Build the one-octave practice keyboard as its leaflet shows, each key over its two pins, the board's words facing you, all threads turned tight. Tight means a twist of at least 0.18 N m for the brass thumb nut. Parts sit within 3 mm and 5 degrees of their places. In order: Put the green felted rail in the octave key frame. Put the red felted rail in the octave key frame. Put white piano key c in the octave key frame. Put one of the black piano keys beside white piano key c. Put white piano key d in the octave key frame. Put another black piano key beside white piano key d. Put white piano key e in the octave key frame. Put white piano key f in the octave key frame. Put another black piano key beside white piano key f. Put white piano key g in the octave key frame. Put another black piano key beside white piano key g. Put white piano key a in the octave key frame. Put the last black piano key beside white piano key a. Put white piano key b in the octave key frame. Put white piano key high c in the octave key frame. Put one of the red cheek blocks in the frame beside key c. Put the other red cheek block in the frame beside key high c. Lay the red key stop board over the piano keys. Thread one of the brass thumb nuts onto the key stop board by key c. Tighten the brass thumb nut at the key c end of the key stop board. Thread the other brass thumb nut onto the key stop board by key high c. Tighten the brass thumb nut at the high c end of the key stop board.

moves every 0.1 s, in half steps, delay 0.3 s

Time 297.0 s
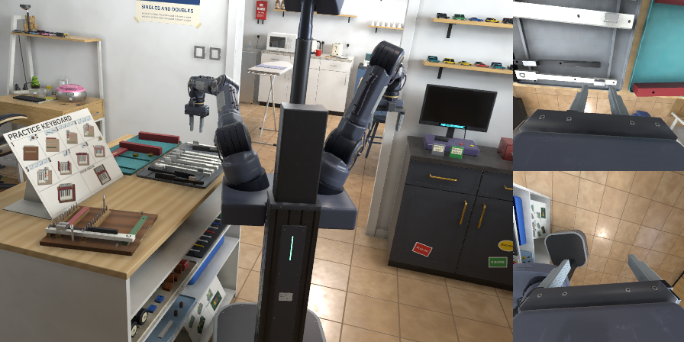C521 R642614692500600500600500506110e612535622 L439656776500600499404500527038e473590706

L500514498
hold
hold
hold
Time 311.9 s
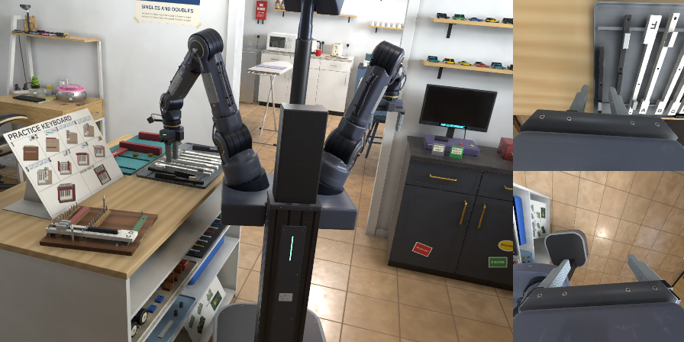C521 R642613691500600500600500506110e612535622 L433652669502600498546501589038e461536623

L554500612502548498500
L554500610502548498500
L553500608502548498500
L555500607502550498500
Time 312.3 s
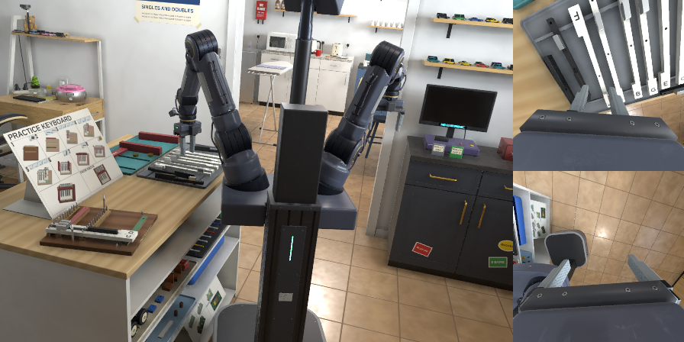C521 R642613691500600500600500506110e612535622 L443652690502600498573500569038e457538637

L555500607502548498500
L556498609504550497500
L553498608504548497500
L553500608504548497500
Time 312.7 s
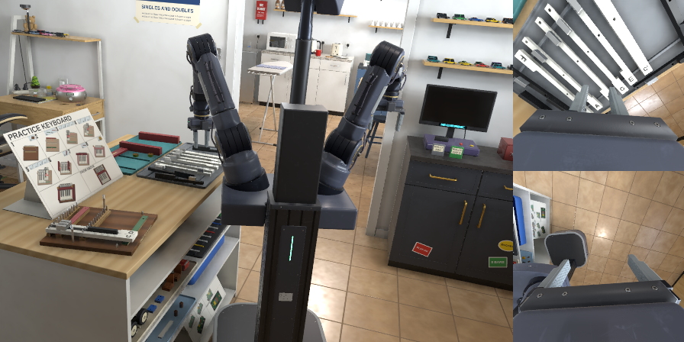C521 R642613691500600500600500506110e612535622 L455652714503600497593499538038e456543656

L553500606502548500500
L550502598502544500500
L545508589502540498500
L531518562502530498500
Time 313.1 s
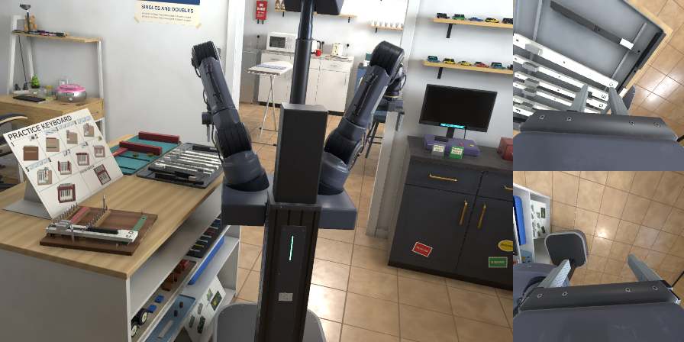C521 R642613691500600500600500506110e612535622 L468652741503600497600497497038e459552673

L522528541504520499500
L509530521
L503526506502502500500
L498518498
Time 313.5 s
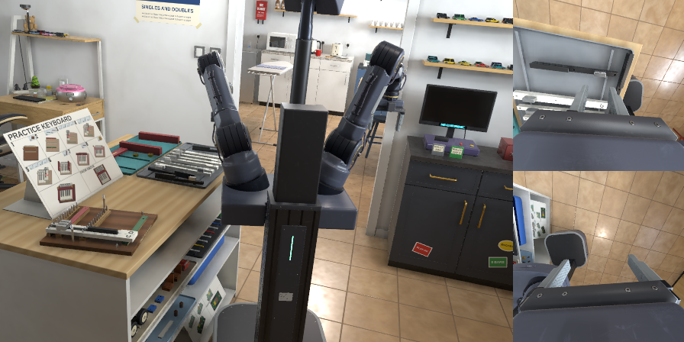C521 R642614691500600500600500506110e612535622 L474656753504600497598496478038e462562686

L497514496500500500500
hold
hold
L500498498
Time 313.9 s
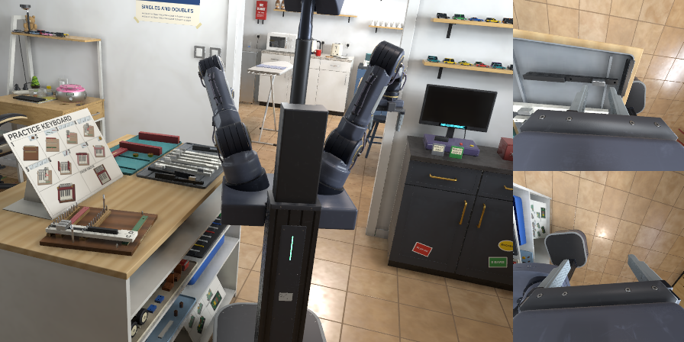C521 R642614691500600500600500506110e612535622 L475661754504600498597496477038e462564688

hold
hold
hold
hold
L497500496
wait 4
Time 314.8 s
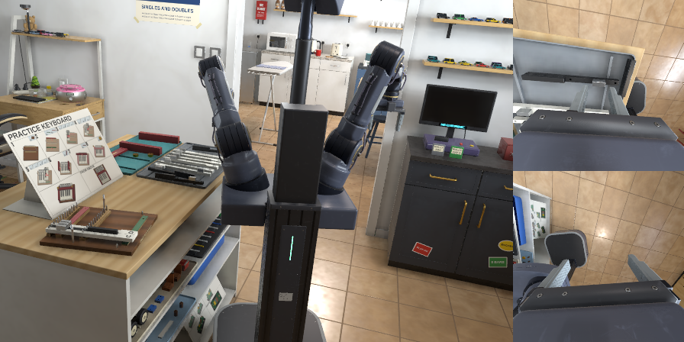C521 R642614691500600500600500506110e612535622 L474661754504600498597496477038e462564688

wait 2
L501510496502500500500
L503522495504500499500
L501528496
L500524498502500500500
L500522498
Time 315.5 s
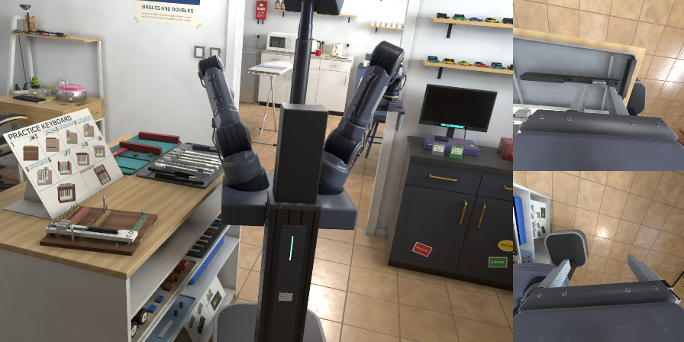C521 R642614691500600500600500506110e612535622 L475664754504600499597496477038e462564688

L502518498
L502512498
hold
hold
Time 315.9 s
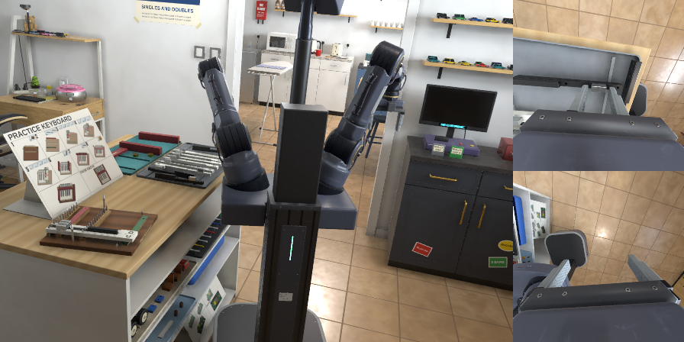C521 R642614691500600500600500506110e612535622 L475669754504600500597496477038e462566689

hold
L500498498500500500462
hold
hold
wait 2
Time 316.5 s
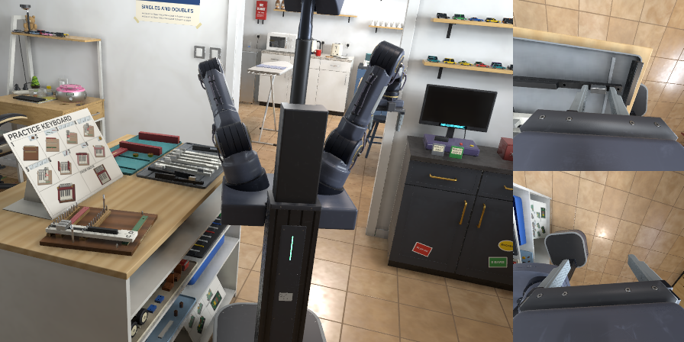C521 R642614691500600500600500506110e612535622 L475669754504600500597496477037e462566690

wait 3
L500482498
L500460498
L500434498
L497418492500498500500
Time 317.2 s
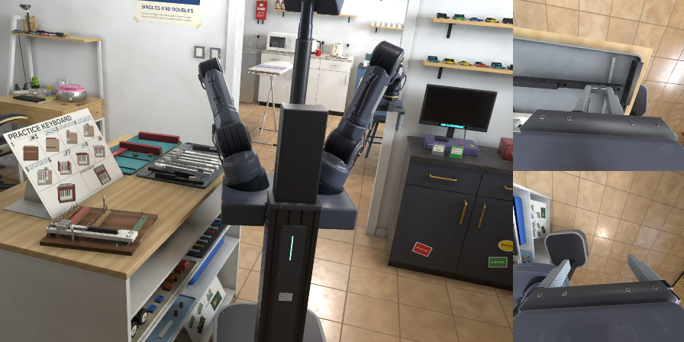C521 R642614691500600500600500506110e612535622 L475668754504600500597496477027e462566689

L483416468500486500500
L470428442498474500500
L458454417498464500500
L448478398498454500500
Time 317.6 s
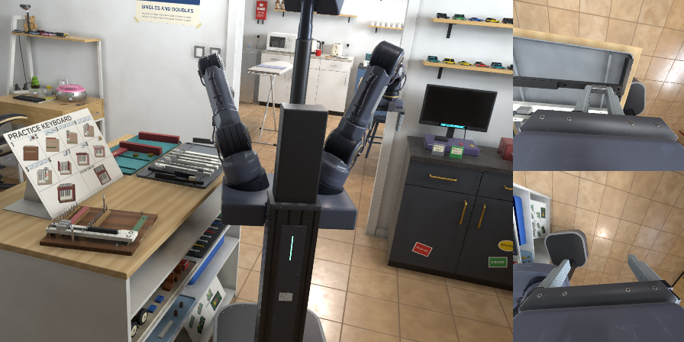C521 R642614691500600500600500506110e612535622 L475654752504600500598496479027e462558681

L442492391498450500500
L444496391498452500500
L444498389496450501500
L444500387496450501500
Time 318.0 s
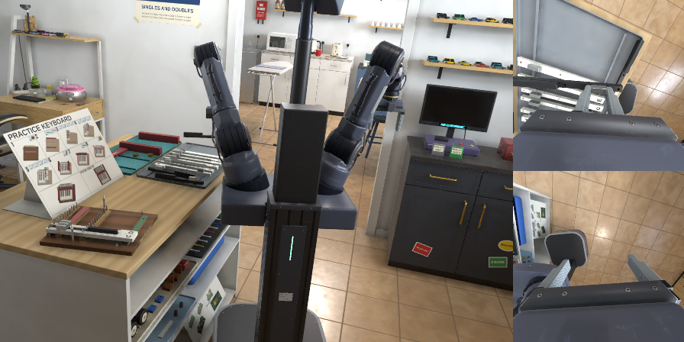C521 R642614691500600500600500506110e612535622 L465646734504600501600496509027e458546664

L446500390498452500500
L444498389498450502500
L444498389498450502500
L444498391498450500500
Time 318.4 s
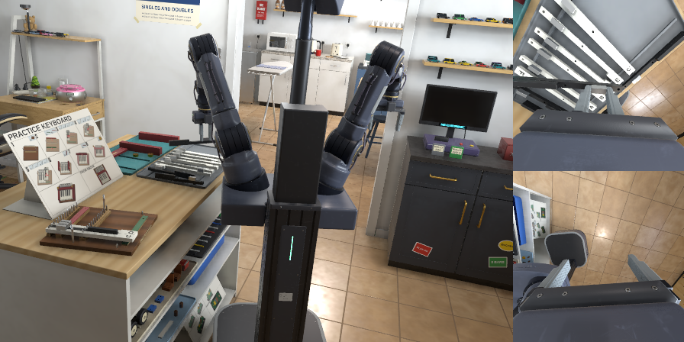C521 R642613691500600500600500506110e612535622 L453646710504600500590497544027e457540645

L442498389498450500500
L444498389496450501500
L444500391496452501500
L442500391498452502500
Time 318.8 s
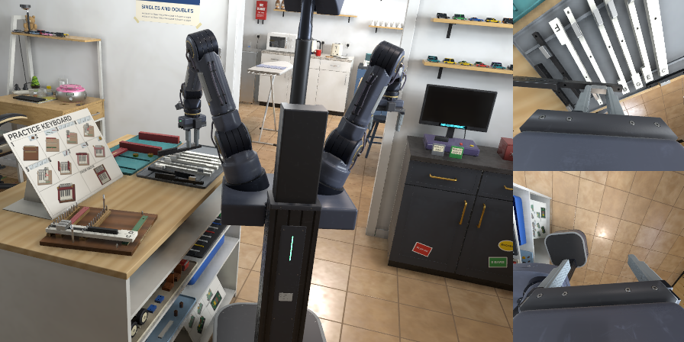C521 R642613691500600500600500506110e612535622 L440646683503600501563497578027e459536627

L442498387498450502500
L444498391498450500500
L444500391498450500500
L444500391496452501500
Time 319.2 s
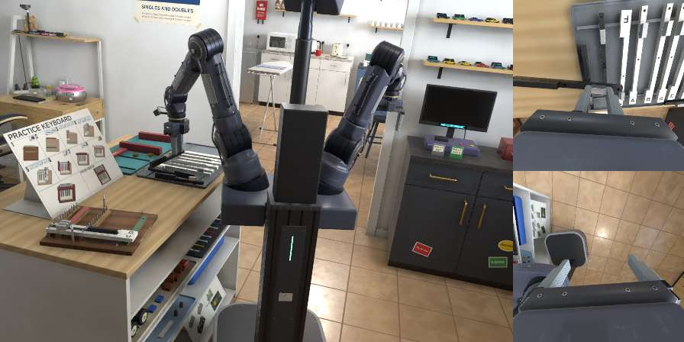C521 R642613691500600500600500506110e612535622 L428646659502600501530498595027e465535614

L442498389496452501500
L442498389498450500500
L442500391498450502500
L442500389496450503500
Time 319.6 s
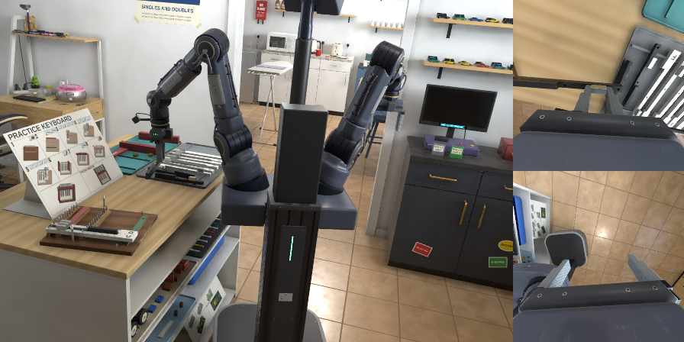C521 R642613691500600500600500506110e612535622 L418646638503600501498499600027e468535613

L442498389496450501500
L442498389498450500500
L442500389498450500500
L442500389498450502500
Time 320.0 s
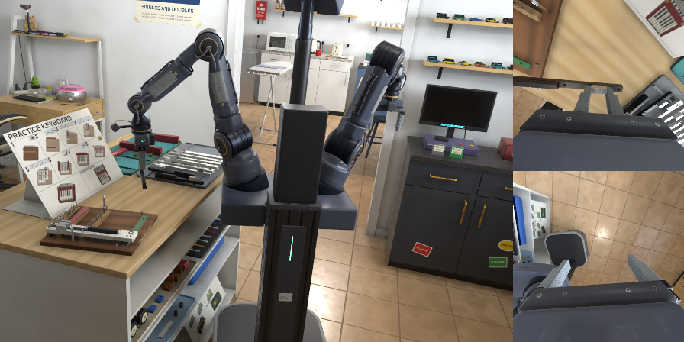C521 R642613691500600500600500506110e612535622 L405646611502600501457500590027e461536624

L442500391498452502500
L444500391498452502500
L446500390498450500500
L446498388498450500500
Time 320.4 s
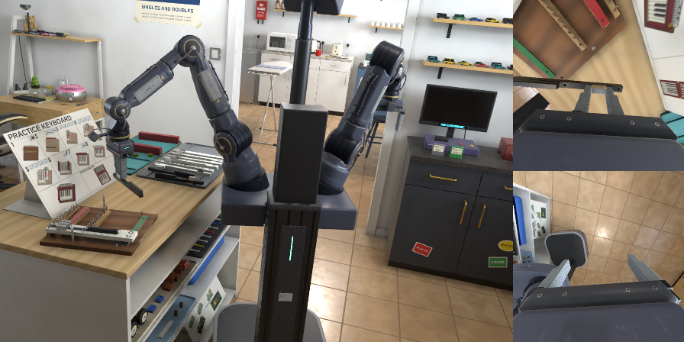C521 R642613691500600500600500506110e612535622 L394646590502600501430501571027e438549636

L444500391500450502500
L449502396500452502500
L455504405498458502500
L463510424498466502500
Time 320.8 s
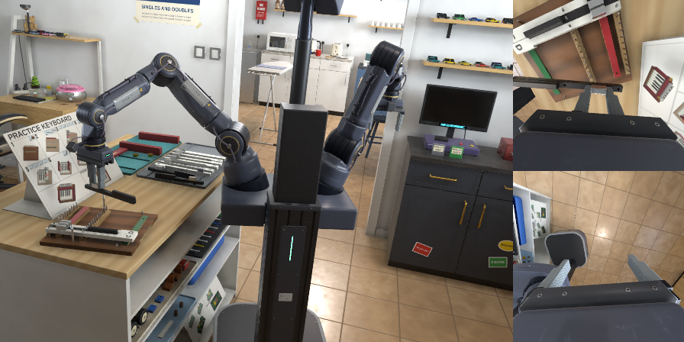C521 R642613691500600500600500506110e612535622 L382646566502600500409502541027e420566626

L475524451498476502500
L486534474498486500500
L495530493
L500524498
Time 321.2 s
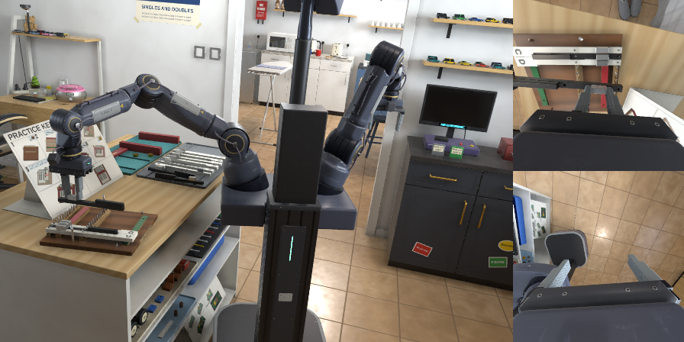C521 R642613691500600500600500506110e612535622 L373650546501600501401501511027e414580611

L500518502500500502500
L500512502
hold
hold
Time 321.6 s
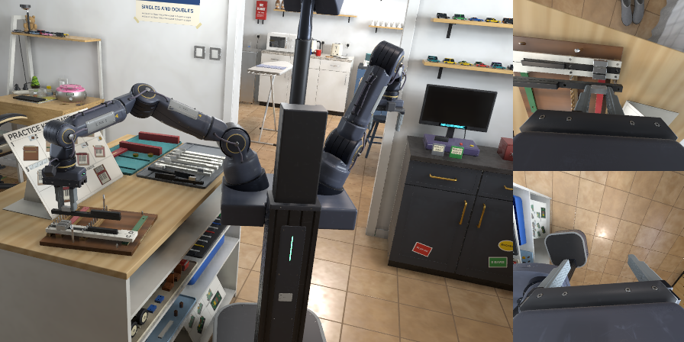C521 R642613691500600500600500506110e612535622 L372656545501600500400501509027e413583610

hold
hold
L502498502
L505498503
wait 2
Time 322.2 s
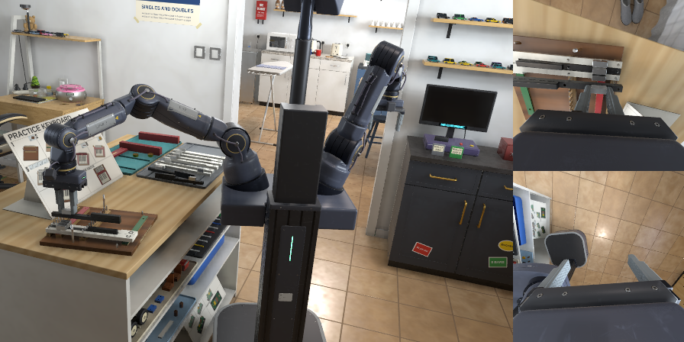C521 R642613691500600500600500506110e612535622 L372657545500600500400500509027e412583610

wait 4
L502500500
L502506500502500498500
L502510500
L500510500502500500500
L500508502
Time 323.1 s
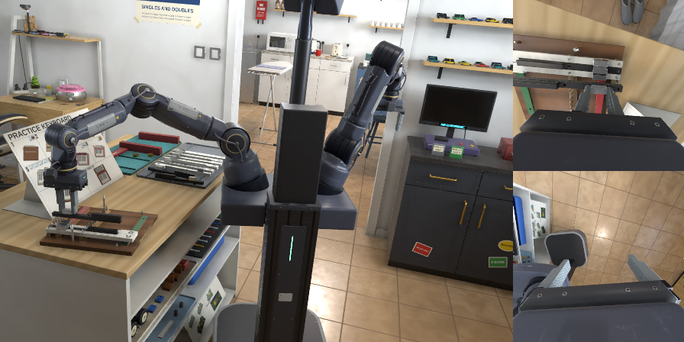C521 R642613691500600500600500506110e612535622 L372657546501600501400501509027e412584610

L502508502
L502510502
L500510502
L500510502
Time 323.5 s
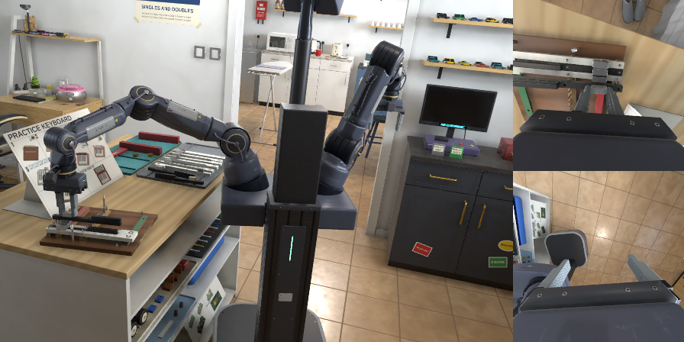C521 R642613691500600500600500506110e612535622 L372660546501600502400501509027e412585610

L502510500
L502510500502502500500
L502508500
L502508500
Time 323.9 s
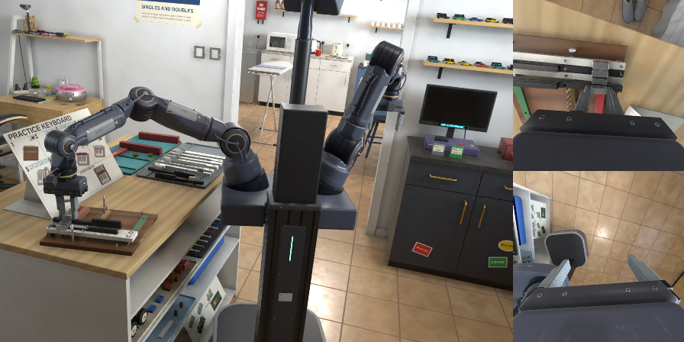C521 R642613691500600500600500506110e612535622 L372662546501600502400501509027e412586609

L502508500
hold
hold
hold
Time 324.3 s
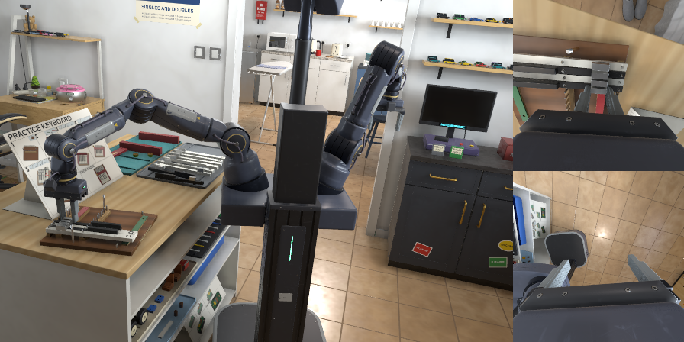C521 R642613691500600500600500506110e612535622 L372665546501600502401501510027e411587609

hold
L502500502500500500510
L502500502500500500508
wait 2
L500498500
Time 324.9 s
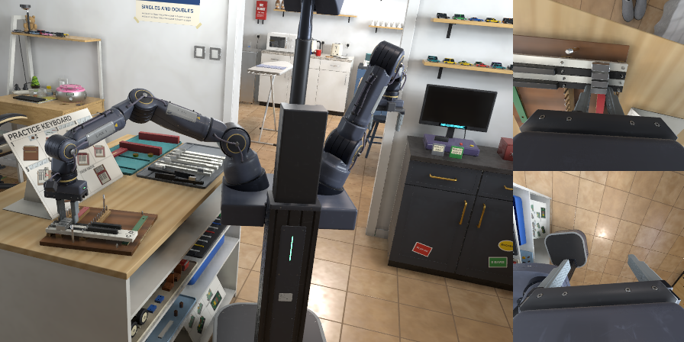C521 R642613691500600500600500506110e612535622 L372665546501600502401501510027e411587609

hold
hold
hold
L502480500
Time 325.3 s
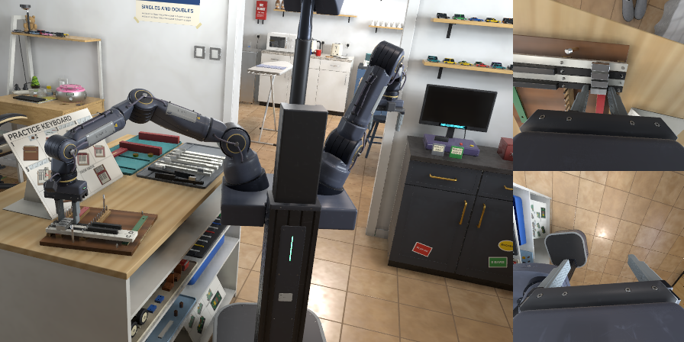C521 R642613691500600500600500506110e612535622 L372665546501600502401501510035e411587609

L503462504
L509446523
L515442548500502500500
L523454580
L532474603500502500500e527436591
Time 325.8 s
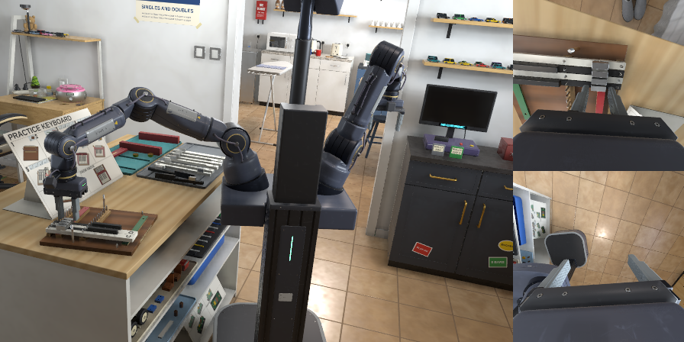C521 R642613691500600500600500506110e612535622 L372660546501600502400501510035e413582611

L536490614500504498500
L535496620
L537500620500502500500
L537500620500502500500
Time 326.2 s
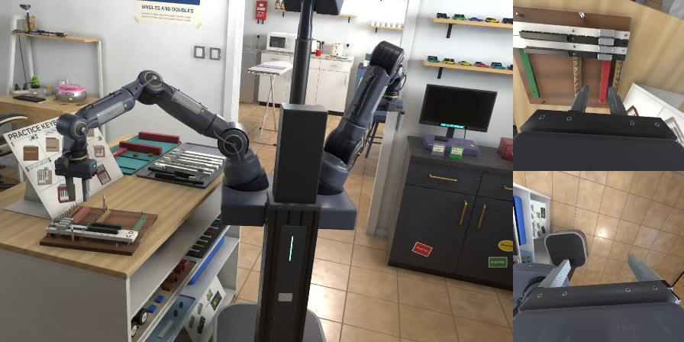C521 R642613691500600500600500506110e612535622 L377652564500600502401500512035e419569629

L537498620500504498500
L537498618500504498500
L536498616500504500500
L537500618e569460531
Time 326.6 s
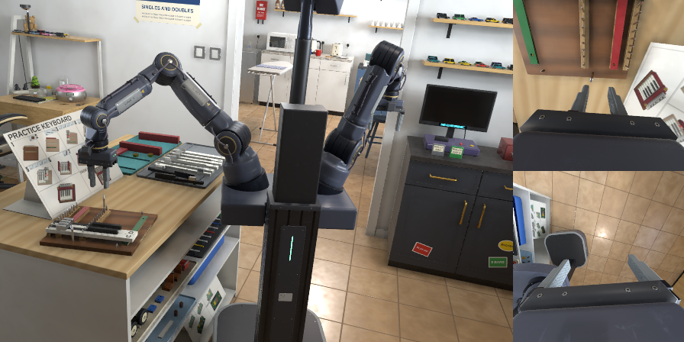C521 R642613691500600500600500506110e612535622 L385652591501600502401500514035e432555643

L535500618500502500500
L535500620500504498503
L537498618
L536498616500504500500
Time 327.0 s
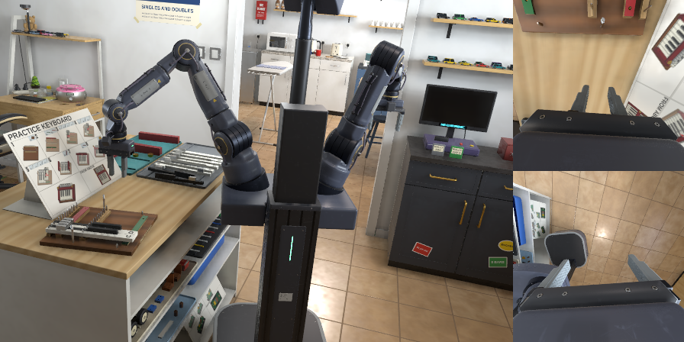C521 R642613691500600500600500506110e612535622 L393652620500600501401500516035e447546649

L535500618e551496545
L535500620500504500500
L535498620
L537498618502504500500
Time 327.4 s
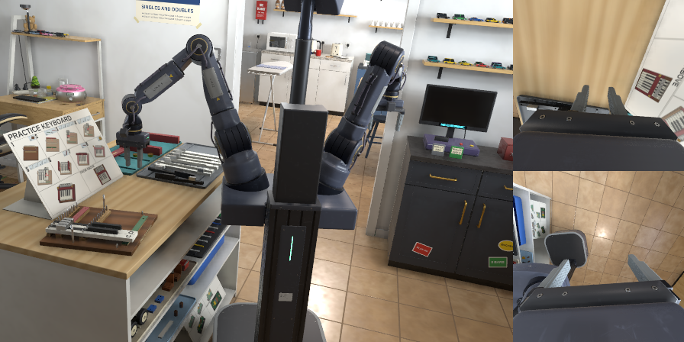C521 R642613691500600500600500506110e612535622 L399652642500600500402500518038e459543657

L536500616
L535500618500504500500
L534500614
L534498616
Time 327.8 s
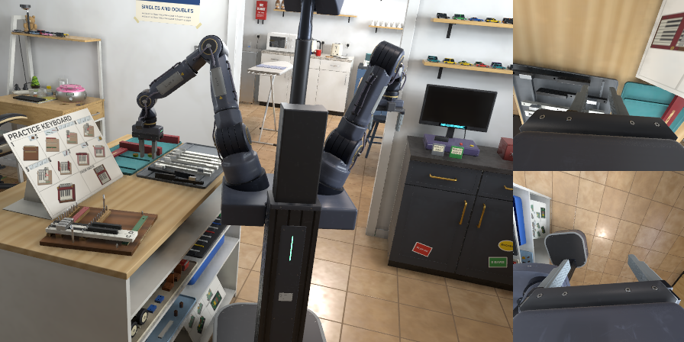C521 R642613691500600500600500506110e612535622 L407652668500600500402500521038e469545668

L534498614502504500500
L537498618
L536500616500504500500
L534500614
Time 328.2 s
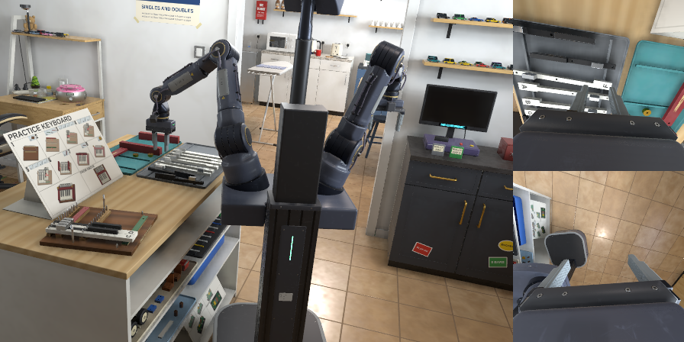C521 R642614691500600500600500506110e612535622 L415652697500600500403500523038e477550678

L531502607500502500500e520544546
L530506597502502500500e516544542
L522520572502502500500
L513530547502502500500
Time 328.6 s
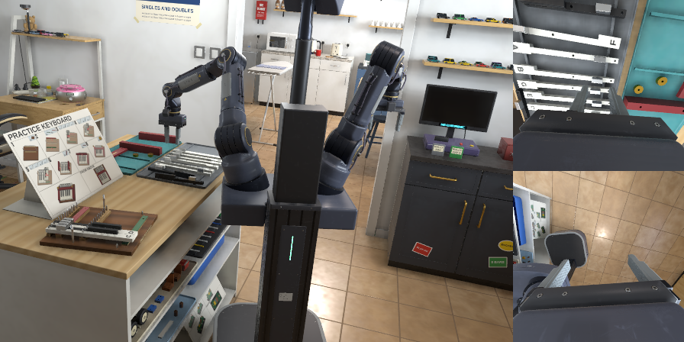C521 R642614691500600500600500506110e612535622 L421652720500600499403500525038e483559688

L505530522
L501524506
L500518498
L499514496
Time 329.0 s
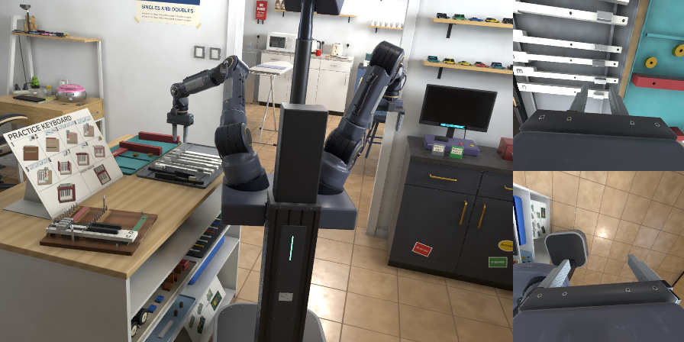C521 R642614691500600500600500506110e612535622 L425657734500600499404501526038e484566694

hold
L500502498
hold
hold
